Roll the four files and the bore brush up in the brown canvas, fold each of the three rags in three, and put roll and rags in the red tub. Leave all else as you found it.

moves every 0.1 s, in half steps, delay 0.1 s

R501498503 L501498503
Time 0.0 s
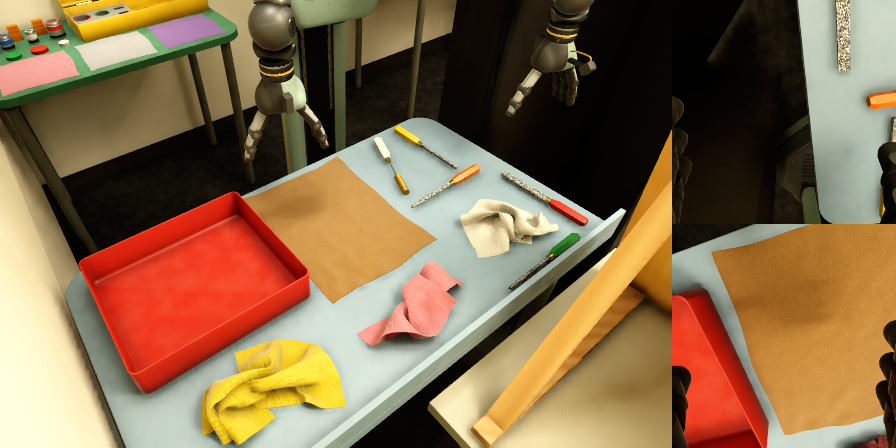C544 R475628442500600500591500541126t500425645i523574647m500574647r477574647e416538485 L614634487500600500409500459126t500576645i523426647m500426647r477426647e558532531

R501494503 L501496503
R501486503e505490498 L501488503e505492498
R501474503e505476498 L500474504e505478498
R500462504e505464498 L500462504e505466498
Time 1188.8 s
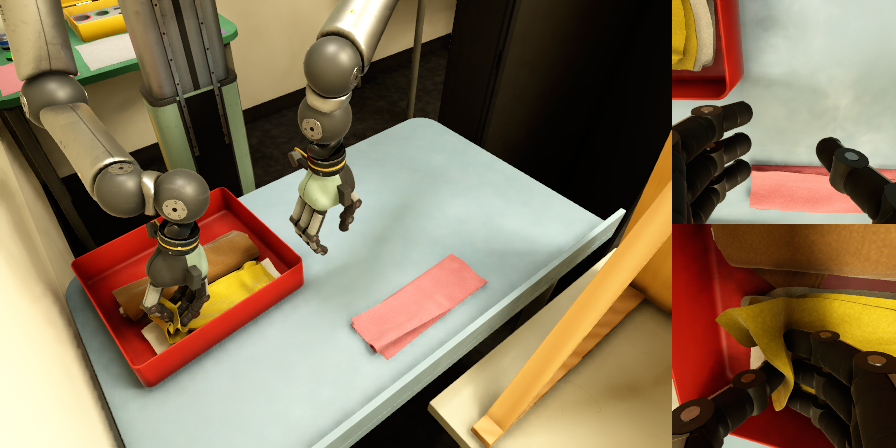C544 R431658363475595482567531567001t500491644i523508646m500510646r477507646e380595429 L496643395500600500580500559044t500532645i523470647m500470647r477470647e528539453

R509512511
R510510514499502497500
R513510513
R514508514502502497500
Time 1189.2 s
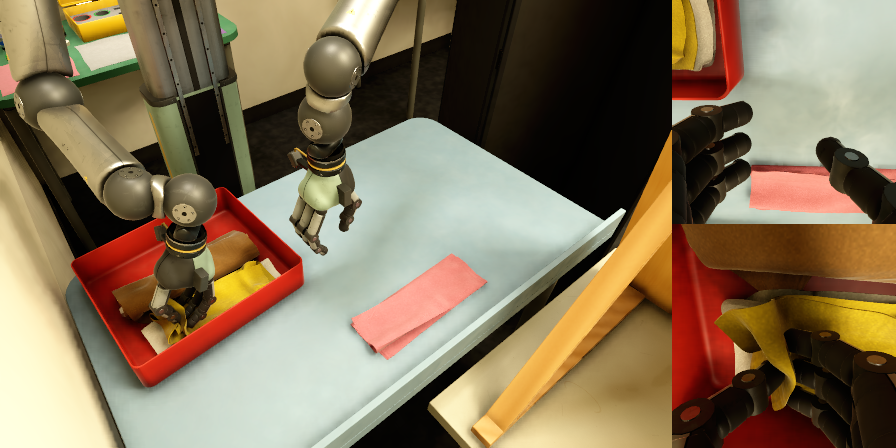C544 R433661365475595482568531566001t500491644i523508646m500510646r477507646e379595427 L496643395500600500580500559044t500532645i523470647m500470647r477470647e528539453

R511506512502502497500
R509504511502502497500
hold
hold
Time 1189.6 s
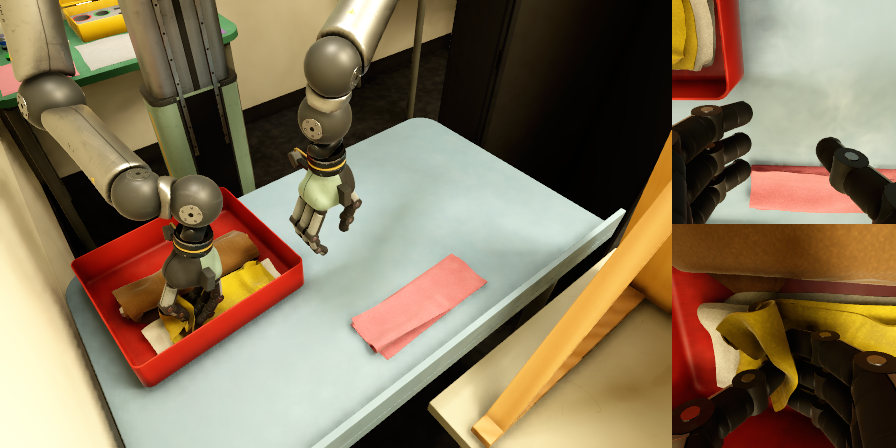C544 R436663367477596484570528565001t500491644i523508646m500510646r477507646e380595428 L496643395500600500580500559044t500532645i523470647m500470647r477470647e528539453

hold
hold
hold
R499498502
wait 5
R501498503501500498500t500499500i500501500m500499499r500502500
R502498504502500497500t500495501i500504501m500502500r500505501
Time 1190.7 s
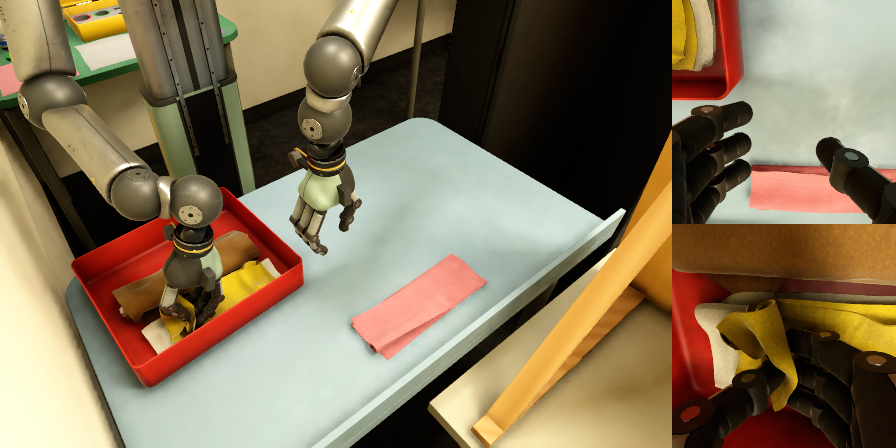C544 R436664367477596484570528565001t500491644i523508646m500510646r477507646e380595428 L496643395500600500580500559044t500532645i523470647m500470647r477470647e528539453

R504498505t500496501i500503501m500501500r500504501
R504498505501500496500t500493501i500506501m500505501r500506501
R502496504t500497500i500502500m500502500r500502500
R501496503502500497500t500495500i500504500m500504500r500505500
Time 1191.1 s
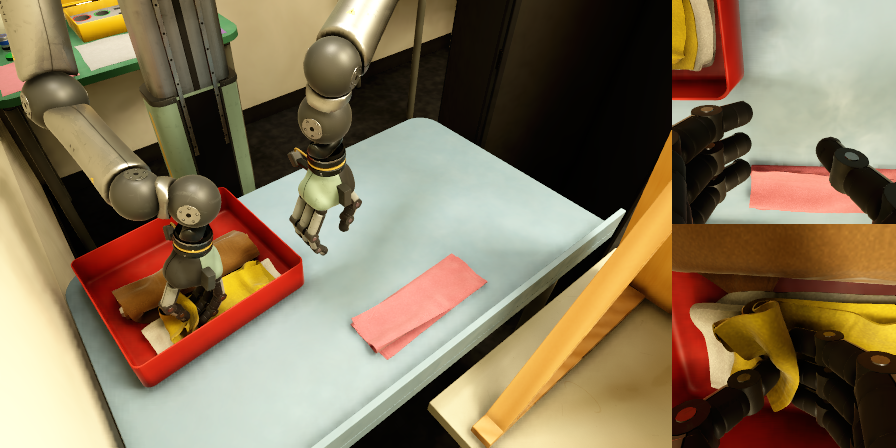C544 R436664368480597485571525566007t500487645i523512647m500512646r477511647e380595429 L496643395500600500580500559044t500532645i523470647m500470647r477470647e528539453

R497496501503502495500t500499500i500501500m500501500r500501500
R496496499503502495500t500496500i500504500m500504500r500504500
R494494498503500495500t500498500i500502500m500502500r500502500
R494494498504500493500t500495500i500505500m500505500r500505500
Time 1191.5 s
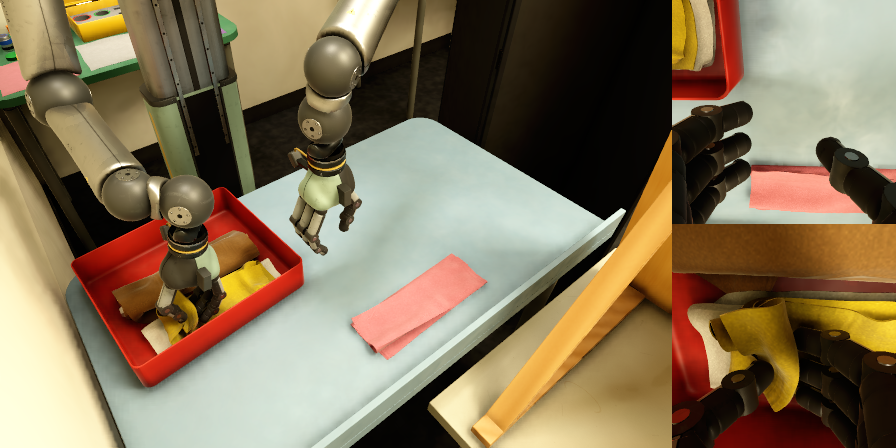C544 R436663368483598487572522566013t500484645i523514647m500515647r477515647e381596431 L496643395500600500580500559044t500532645i523470647m500470647r477470647e528539453

R494494498504502493500t500498500i500501500m500501500r500502500
R492492497503502495500t500496500i500504500m500504500r500504500
R494494498502500497500t500498500i500502500m500501500r500501500
R496496499502500497500t500495500i500505500m500505500r500504500
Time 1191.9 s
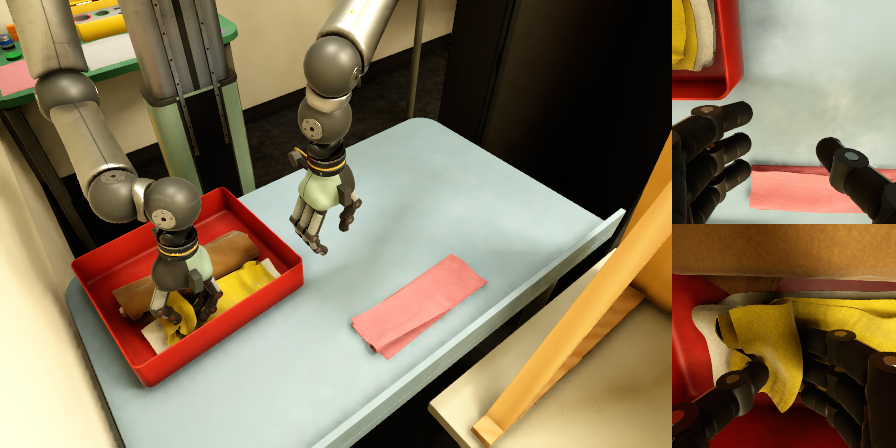C544 R435662367487599490574516566020t500480645i523518647m500518647r477518647e383596434 L496643395500600500580500559044t500532645i523470647m500470647r477470647e528539453

R497496501t500493500i500507500m500507500r500507500
Rt500490500i500510500m500510500r500510500
Rm500508500r500509500
Rt500494500
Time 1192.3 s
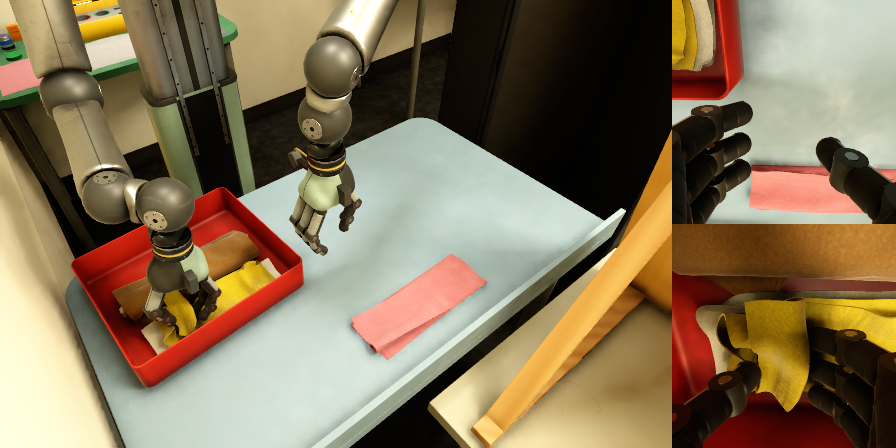C544 R434662366489599492574514566034t500474645i523525647m500525647r477525647e384597435 L496643395500600500580500559044t500532645i523470647m500470647r477470647e527539453

hold
hold
hold
hold
R500490500502502497500t500501500i500499500m500499500r500498500
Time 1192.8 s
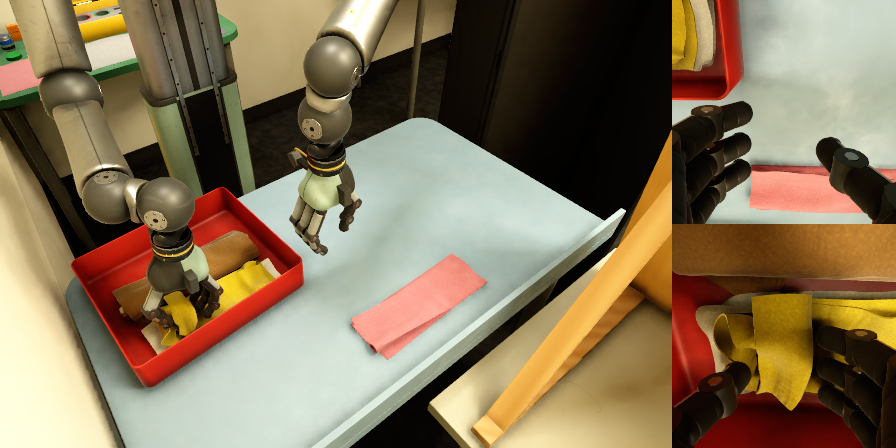C544 R434662366489599491574514566044t500468645i523530647m500530647r477531647e384597435 L496643395500600500580500559044t500532645i523470647m500470647r477470647e527539453

R498480499503502495500t500502500i500498500m500498500
R500476500504502493500t500503500r500499500
R497478501506504492500t500509498i500495499m500495499r500496499
R494482498506504492500t500503500i500497500m500497500r500497500
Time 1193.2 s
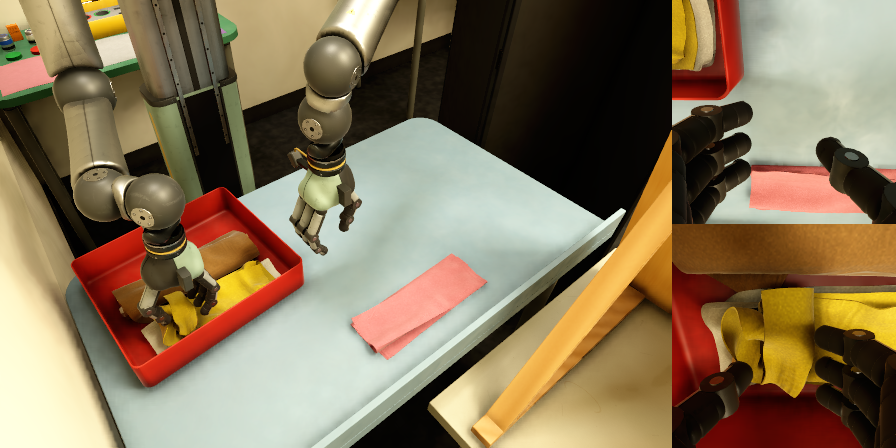C544 R434659366492600494575510565042t500469645i523529647m500529647r477529647e389597438 L496643395500600500580500559044t500532645i523470647m500470647r477470647e527539453

R492488497507502493500t500504499i500497499
R491492496508500491500t500509498i500494499m500495499r500494499
R489494495506502492500t500502501i500497500m500498500r500498500
R492496497504502493500t500500501i500500501
